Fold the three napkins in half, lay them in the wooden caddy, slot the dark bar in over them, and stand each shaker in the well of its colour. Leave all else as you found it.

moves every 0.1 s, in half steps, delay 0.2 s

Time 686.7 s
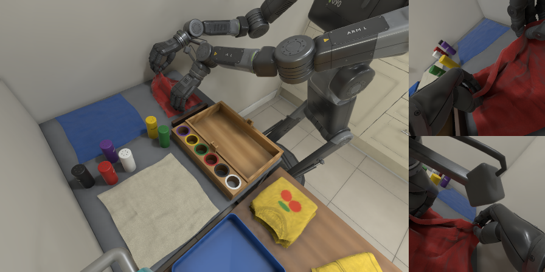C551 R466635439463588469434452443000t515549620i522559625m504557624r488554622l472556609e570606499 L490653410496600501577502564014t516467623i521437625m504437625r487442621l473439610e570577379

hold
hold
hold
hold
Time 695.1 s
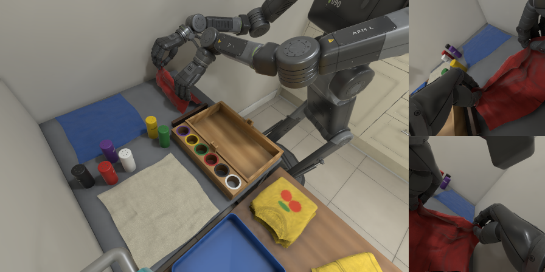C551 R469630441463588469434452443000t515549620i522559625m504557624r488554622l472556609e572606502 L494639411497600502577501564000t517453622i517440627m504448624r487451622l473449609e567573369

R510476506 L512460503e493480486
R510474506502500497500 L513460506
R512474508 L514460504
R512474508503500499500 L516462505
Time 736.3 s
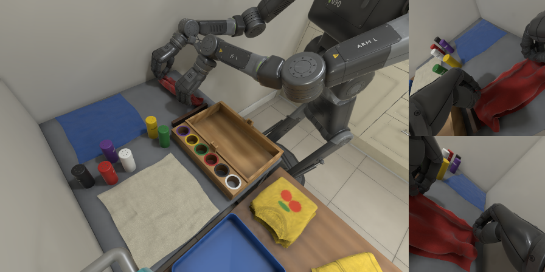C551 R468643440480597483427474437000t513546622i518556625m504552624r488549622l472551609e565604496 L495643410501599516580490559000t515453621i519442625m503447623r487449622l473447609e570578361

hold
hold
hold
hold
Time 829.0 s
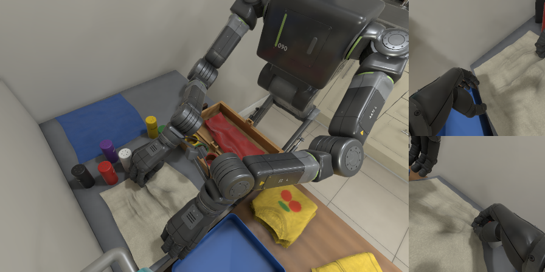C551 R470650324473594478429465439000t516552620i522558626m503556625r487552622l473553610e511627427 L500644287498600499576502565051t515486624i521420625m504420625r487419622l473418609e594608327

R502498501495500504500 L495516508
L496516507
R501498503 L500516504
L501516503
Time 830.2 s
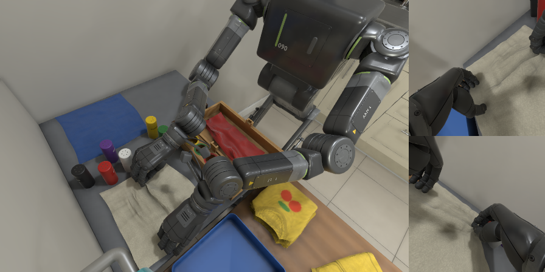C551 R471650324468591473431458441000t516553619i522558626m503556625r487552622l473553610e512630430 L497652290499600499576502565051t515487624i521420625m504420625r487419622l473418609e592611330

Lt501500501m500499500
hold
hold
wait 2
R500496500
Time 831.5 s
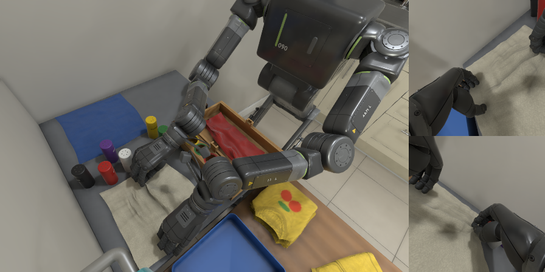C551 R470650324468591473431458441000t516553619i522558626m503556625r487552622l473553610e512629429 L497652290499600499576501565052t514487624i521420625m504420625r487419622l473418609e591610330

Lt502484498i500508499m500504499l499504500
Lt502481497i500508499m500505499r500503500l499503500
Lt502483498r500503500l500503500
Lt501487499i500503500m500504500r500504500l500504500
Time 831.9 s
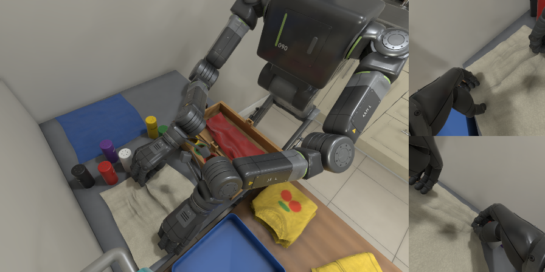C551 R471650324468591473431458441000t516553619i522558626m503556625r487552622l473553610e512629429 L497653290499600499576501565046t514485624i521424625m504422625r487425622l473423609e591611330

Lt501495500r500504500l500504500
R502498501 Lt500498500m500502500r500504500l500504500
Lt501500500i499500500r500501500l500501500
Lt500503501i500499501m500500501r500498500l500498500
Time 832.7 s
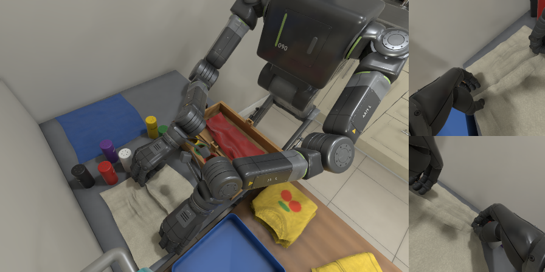C551 R471650324468591473431458441000t516553619i522558626m503556625r487552622l473553610e512629429 L497653290499600499576502565030t515475624i521430625m504428625r487428622l473426609e591611330

Lt500498500i500502500m500501500r500507500l500507500
Lt501494499i500506499m500502499
Lt501491498i500506499m500502499
Lt501490498i500506499m500503499r500502500l500502500
Lt501486497i500506499m500503500
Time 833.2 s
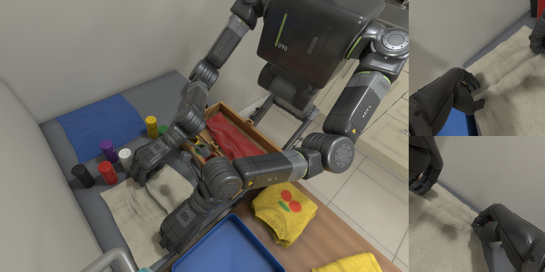C551 R471650324468591473431458441000t516553619i522558626m503556625r487552622l473553610e512629429 L497653290499600499576502565027t515474624i521433625m504430625r487434622l473432609e591611330

Lt501484496i500506498m500503499r500501500l500501500
Lt502481494i500507498m500505499r500502500l500502500
Lt501492498r500503500l500503500
Lt500502502i500501501m500501501r500503500l500503500
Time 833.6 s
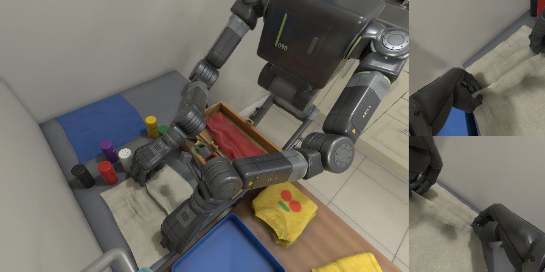C551 R470650324468591473431458441000t516553619i522558626m503556625r487552622l473553610e512629429 L497653290499600499576502565008t516460620i521440623m504435623r487436622l473434609e591611330

Lt499507503i500500501r500503500l500503500
Lt499507503i500499501r500503500l500503500
Lt499505502m500501501
Lt500505502i500499501m500501501r500499500l499500500
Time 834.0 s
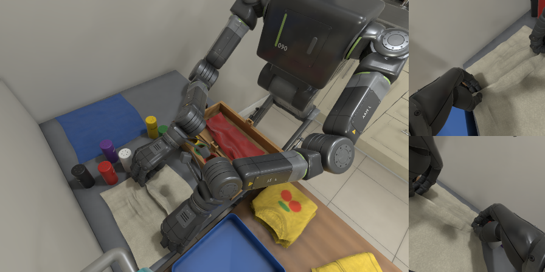C551 R471650324468591473431458441000t516553619i522558626m503556625r487552622l473553610e512629429 L497653290498600499576502565007t516460621i521441624m504436624r487439622l473437609e592611330

Lt500506502i500497501r500497500l500497500
Lt499507502i500496501r500495500l500495500
Lt499505502i500497501m500502501r500498500l500497500
L505508503498500499500t499506502l500499500
Lt499504501i500500501m500502500r500502500l500502500
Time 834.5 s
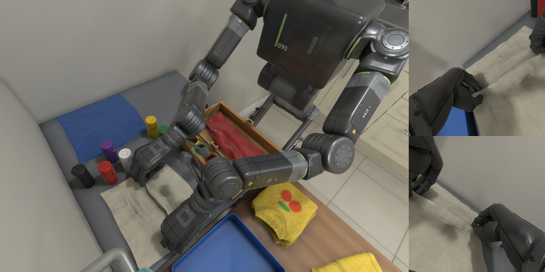C551 R470650324468591473431458441000t516553619i522558626m503556625r487552622l473553610e512629429 L497653290498600499576503565011t516464623i521439625m504436625r487438622l473436609e592611330

Lt500499500i500502500r500506500l500506500
L505508503t500492497i500506498m500503498
Lt501484495i500510497m500505498
Lt502479492i499513495m500506498
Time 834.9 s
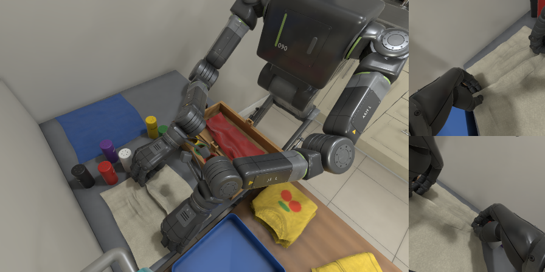C551 R470650324468591473431458441000t516553619i522558626m503556625r487552622l473553610e512629429 L497653290498600497576504565011t515464624i521438626m504437625r487439622l473437610e592611330

L505506503500500500500t503479490i499515494m500506498l500501500
Lt503481490i499516494m500506498r500501500l500502500
Lr500502500
L505504503i499517494m501506498l500502500
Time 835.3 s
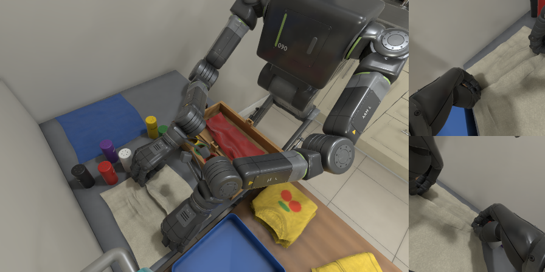C551 R470650323468591473431458441000t516553619i522558626m503556625r487552622l473553610e512629429 L497653290497600497576504565000t515451620i521440625m504442624r487443622l473441610e592612330

Lt503485492i499517493m501506498r500502500l500502500
Lt503484492i499518493m501507498r500502500
Lt503484491
Ll500501500
Lt504483491i500518493m501507497r500501500l500502500
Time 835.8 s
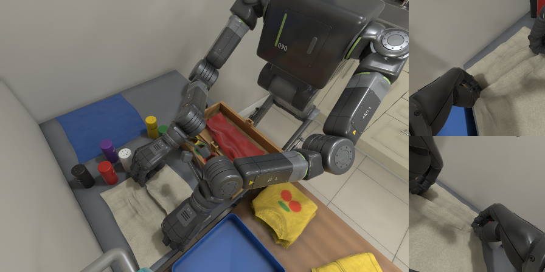C551 R470650324468591473431458441000t516553619i522558626m503556625r487552622l473553610e512629429 L497653290497600497576504565000t515449619i520442625m504443624r487446622l473444610e592612330

hold
Lr500501500
Lt504482490i500519492m500508496r500501500
Lr500501500
hold
Lm501507497
Ll500501500
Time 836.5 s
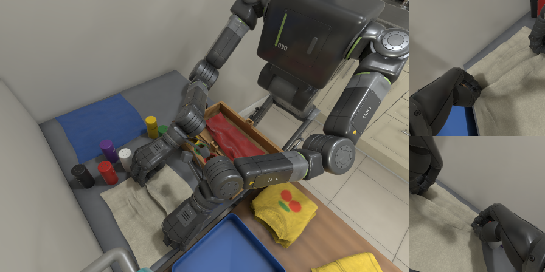C551 R471650323468591473431458441000t516553619i522558626m503556625r487552622l473553610e512629429 L497653290497600497576504565000t516448619i521442625m504445624r487448622l473446610e593612330

hold
R502490501e507494497 L503498502r500501500e500496504
R500476500e520486494 L503484502e497486512
R502460501499500502500e531472492 L502466504e493470519
R503450502e534462491 L502448504499500502500e492458521
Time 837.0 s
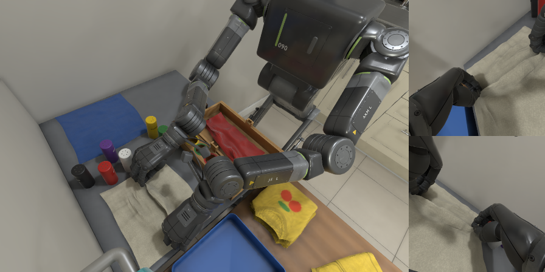C551 R470649323468591473431458441000t516553619i522558626m503556625r487552622l473553610e513629429 L497652290497600497576504565000t516448619i521442625m504445624r487448622l473447610e593612330

R502440504e533456490 L502438504e492450521
R502442501e528452489 L502442501e491448518
R499452502e521452492 L499450502e489448517
R499456502e519452493 L500454500e490450515
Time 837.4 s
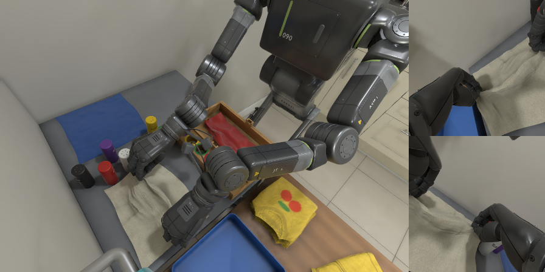C551 R471638323467590472431457442000t516553619i522558626m503556625r487552622l473553610e519623428 L497642290497600497576504565000t516447619i521443625m505446624r487449622l473447609e592604333

R502454501e518454495 L502454501e491450513
R503454502e516454494 L502456504e492450512
R501456503e516452494 L503456502e492450512
R501454503e517452492 L502454501e492450512
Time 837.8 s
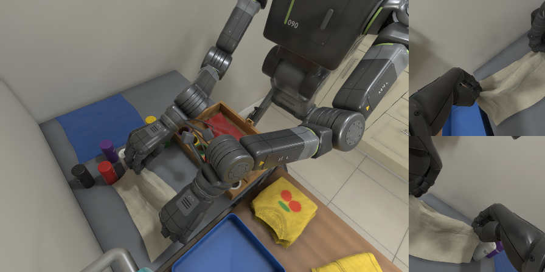C551 R471629323467590472431457441000t516553619i522558626m503556625r487552622l473553610e523613427 L497633290497600497576504565000t516447619i521443625m505446624r487449622l473447609e590594336

R502452501e518452490 L501452503e491450511
R501456503e520454491 L501454503501500498500e491452511
R501462503e520456491 L501462503e490456512
R502476501e520468491 L502476501e492468512
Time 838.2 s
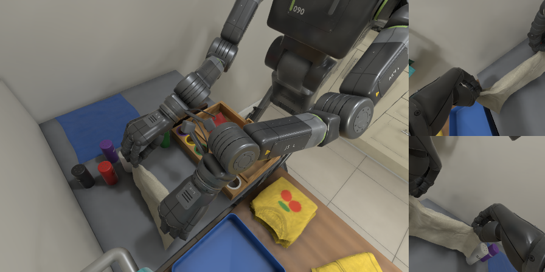C551 R470621323467590472431457441000t516553619i522558626m503556625r487552622l473553610e526604426 L497624290497600497576504565000t516447619i521443625m505446624r487449622l473447609e589585339

Re514484493 Le495486508
hold
hold
R501494503500500500500
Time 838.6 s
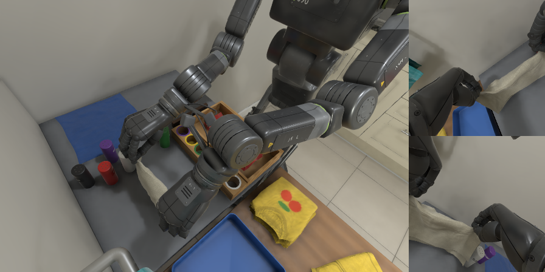C551 R470617323467590472431457442000t516553619i522558626m503556625r487552622l473553610e530598424 L497620290498600498576503565000t516447619i521443625m505446624r487449622l473447609e588578341

hold
hold
R501496503 L501496503
hold
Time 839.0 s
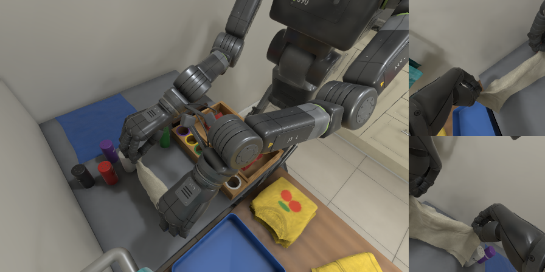C551 R470617323467590473431457441000t516553619i522558626m503556625r487552622l473553610e530598424 L497620290498600498576503565000t516447619i521443625m505446624r487449622l473447609e588579341

hold
hold
hold
hold
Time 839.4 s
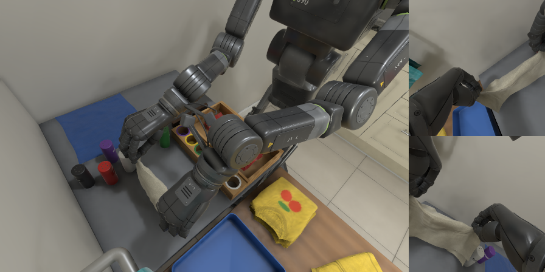C551 R470617323467590472431457441000t516553619i522558626m503556625r487552622l473553610e530598424 L497620290498600498576503565000t516447619i521443625m505446624r487449622l473447609e588579341

hold
hold
hold
R506492506 L506490506
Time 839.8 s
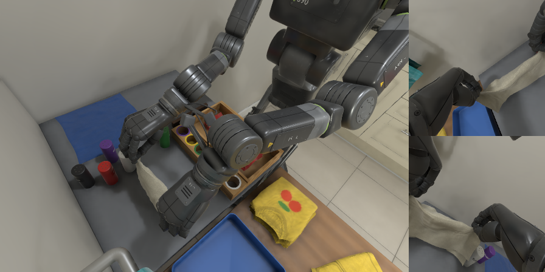C551 R470617323467590472431457441000t516553619i522558626m503556625r487552622l473553610e530598424 L497620290498600498576503565000t516447619i521443625m505446624r487449622l473447609e588579341

R510488511501500498500e492500509 L512484510
R512486515e487502513 L515480514
R513482518501500498500e483502515 L516478515501500498500
R516482520502500497500e482504517 L517476518
R515480521e475502520 L520474520
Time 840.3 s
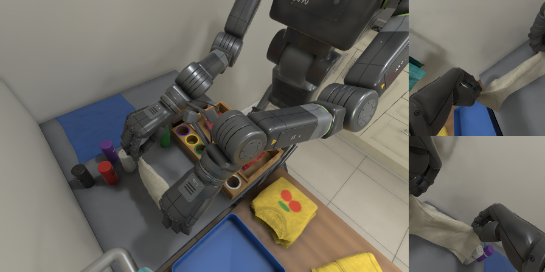C551 R472615325468591473431458441000t516553619i522558626m503556625r487552622l473553610e529599426 L499618291498600498576503565000t516447619i521443625m505446624r487449622l473447609e590581340

R518480524502500497500e473502523 L523472524503500499500
R522480526e472500525 L524472525504500498500
R525480528502500497500e471500527 L528476527
R527482532e473500528 L529478528502500497500e524510492
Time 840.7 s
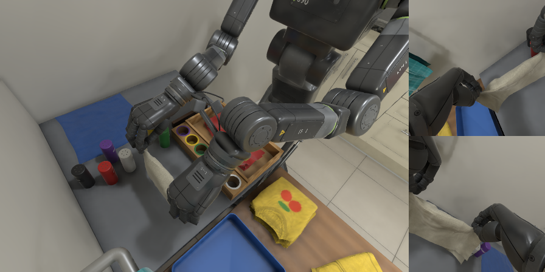C551 R475612329469592474430460441000t516553619i522558626m503556625r487552622l473553610e525600430 L502614295498600499576502565000t516447619i521443625m505446624r487449622l473447609e593584340

R529482533502498497500e472500529 L533480533e531508482
R532482535e472498529 L534478536504500498500e536502478
R535482539504500498500e473498530 L539480539e538502477
R537482543504500498500e486502526 L541480540504502498500e533506485
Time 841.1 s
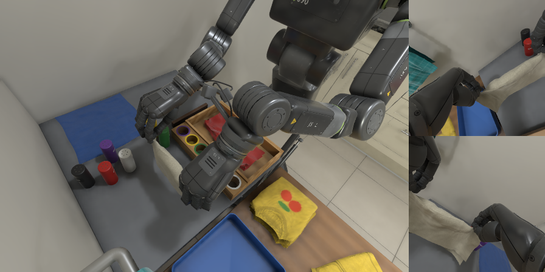C551 R480609334471592475430462440000t516553619i522558626m503556625r487552622l473553610e520600436 L508609300500600500576500565000t516447619i521443625m505446624r487449622l473447609e598586338

R540484545502500497500e497510524 L541482543505502496500e528512494
R542484546502500497500 L542484546
R544486547503500495500 L544486547502500497500
R544486547 L545486548504500498500
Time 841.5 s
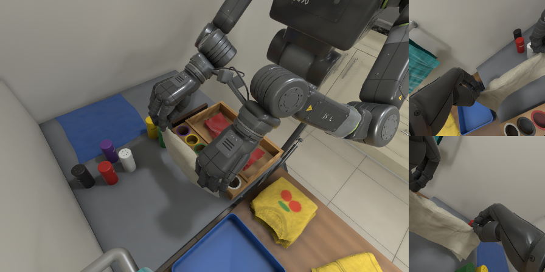C551 R487606342473593476429464439000t516553619i522558626m503556625r487552622l473553610e517601442 L516606308501600502576497565000t516447619i521443625m505446624r487449622l473447609e606588335

R545490548504500498500 L546490546504500498500
R544492550504500498500 L545492548504500498500
R544494550502500497500 L547496549504500498500
R544498550502500497500 L545498548504500498500
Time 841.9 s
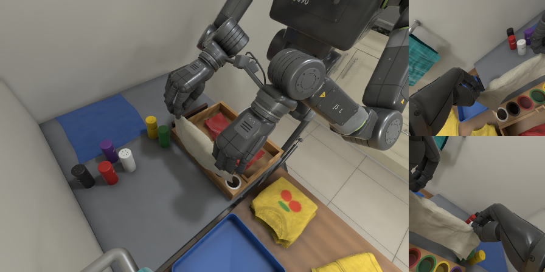C551 R496603352475594478428466439000t516553619i522558626m503556625r487552622l473553610e519604447 L525604318502600504576495565000t516447619i521443625m505446624r487449622l473447609e611592336

R544500550502500497500e509512527 L546500551504500498500
R543500551504500498500 L546500551504500498500
R541500550505500496500 L544500550504500498500
R543500549 L544502547
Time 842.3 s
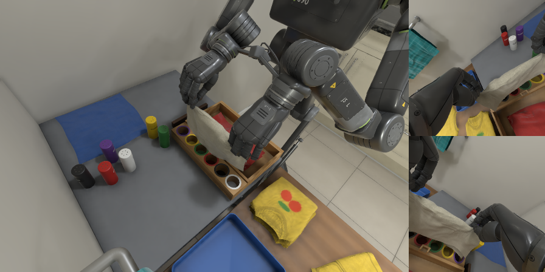C551 R505603362477595479428469438000t516553619i522558626m503556625r487552622l473553610e522608453 L534604327504600507576493565000t516447619i521443625m505446624r487449622l473447609e617596338

R542502546502500497500 L542502546
R540502545502500497500 L540504545502500497500
R539504544504500498500 L540506542
R538508541504500498500 L537508538
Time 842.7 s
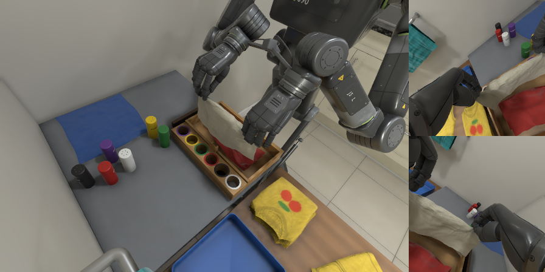C551 R513604371479596481427471438000t516553619i522558626m503556625r487552622l473553610e525610458 L543604337504600508576491565000t516447619i521443625m505446624r487449622l473447609e622600341

R536514537e514508526 L536512537501500498500
R535518534502500497500e512508529 L535516534
R530520531502500497500 L532520532
R528520527502500497500 L528522527501500498500
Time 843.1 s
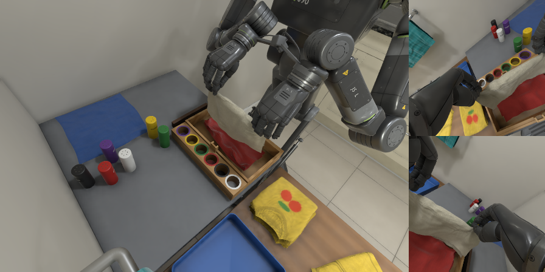C551 R521605379480596483427474437000t516553619i522558626m503556625r487552622l473553610e528612463 L550606345506599509576490565000t516447619i521443625m505446624r487449622l473447609e627603344

R522520521 L522522521504500498500
R520522517504500498500 L518522516
R514522511 L516522512
R512524510 L512522510501500498500
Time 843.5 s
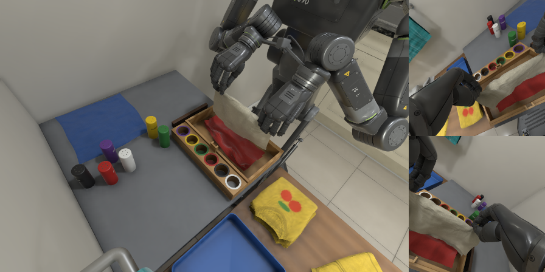C551 R527610385482597484426476437000t516553619i522558626m503556625r487552622l473553610e531614469 L556610350506599510575488565000t516447619i521443625m505446624r487449622l473447609e633606347

R509522508501500498500 L509522508
R507520507 L506520506501500498500
L504512505
R501504503
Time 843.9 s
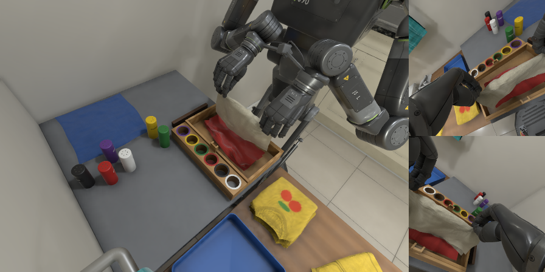C551 R530614387483597485426477437000t516553619i522558626m503556625r487552622l473553610e533615473 L559615352507599511575487564000t516447619i521443625m505446624r487449622l473447609e638607349

hold
hold
hold
hold
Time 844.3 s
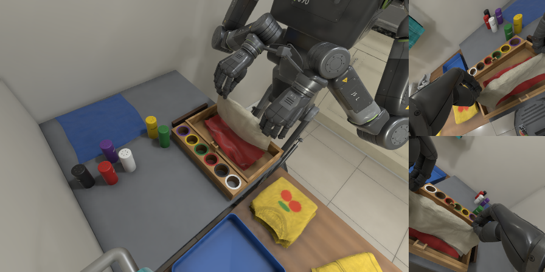C551 R530616388483597486426478437000t516553619i522558626m503556625r487552622l473553610e534615474 L559617353508599512575487564000t516447619i521443625m505446624r487449622l473447609e639608349

hold
L499498497
hold
L499498497
hold
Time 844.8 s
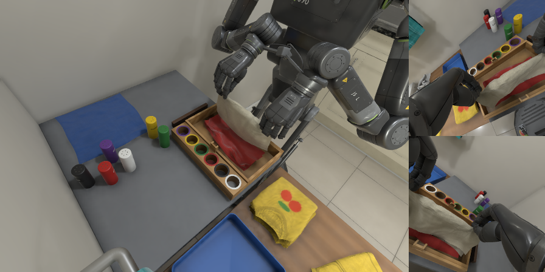C551 R530616388483597486426478437000t516553619i522558626m503556625r487552622l473553610e534615474 L559617353508599512575487564000t516447619i521443625m505446624r487449622l473447609e639607349

hold
hold
R502502501 L502502501
R505506503 L504506505
R507510504 L507510507
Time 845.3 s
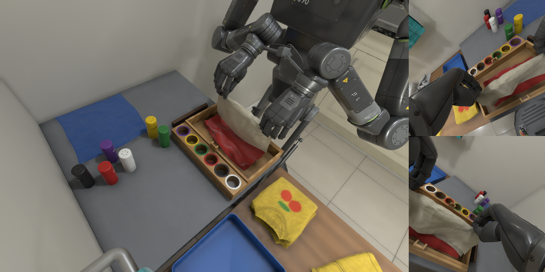C551 R530616388483597486426478437000t516553619i522558626m503556625r487552622l473553610e534615474 L559617353508599512575487564000t516447619i521443625m505446624r487449622l473447609e639607349

R507510507 L509510508e517498499
R507512507 L508512505
R506514506 L507514504
R503518502 L503518502
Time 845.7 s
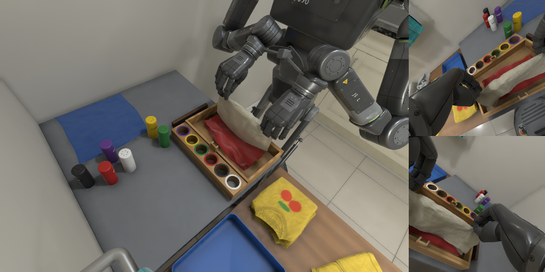C551 R532618389483597486426478437000t516553619i522558626m503556625r487552622l473553610e534615476 L561619354508599512575486564000t516447619i521443625m505446624r487449622l473447609e641608350

R502520501 L502520501
R498524499 L498524499
R497526498e494496513 L497526498
R493526496 L493526496
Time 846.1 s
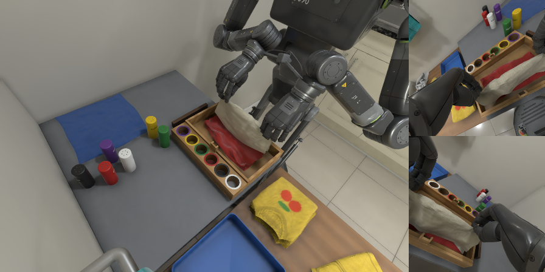C551 R532622389483597486426478437000t516553619i522558626m503556625r487552622l473553610e535615479 L561622354508599512575487564000t516447619i521443625m505446624r487449622l473447609e645608351

R492524495 L493524493
R488526492 L489524491
R486524489 L486524489
R483524486 L483524486
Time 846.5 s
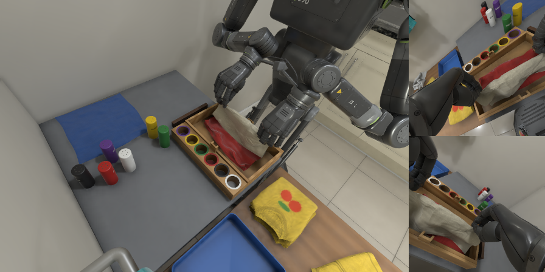C551 R531627388483597486426478437000t516553619i522558626m503556625r487552622l473553610e534614481 L560628353508599512575486564000t516447619i521443625m505446624r487449622l473447609e647608352

R483524486 L483524486
R483524486 L481522488
R483522486 L483522486
R484520485 L483522486
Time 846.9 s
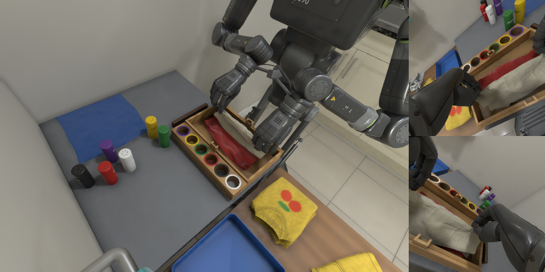C551 R528633385483597486426478437000t516553619i522558626m503556625r487552622l473553610e534614481 L557633351508599512575486564000t516447619i521443625m505446624r487449622l473447609e646608352

R484522485497500501500 L483522486499500502500
R485520486 L483520486
R484518488499500502500 L483520486496500502500
R484516488499500502500 L484518488
